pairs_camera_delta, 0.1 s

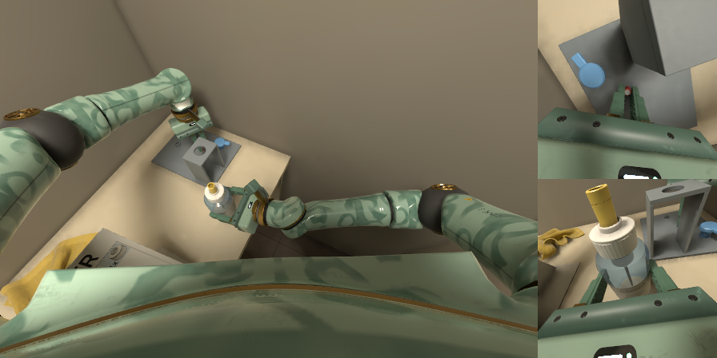R -129 64 561, -87 -10 47, 34 -83 44, 68. L -222 -110 690, 9 59 80, -85 46 -24, 11. Base. Camera 587, 0 -47 -88

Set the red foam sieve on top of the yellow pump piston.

R: position x=+0 y=+0 z=+0 rotation rx=-0.1 ry=+0.1 rz=+0.0 grip=-6 | L: position x=+0 y=+0 z=-1 grip=-2 | base forward=+0 left=+0 turn_left=+0.0
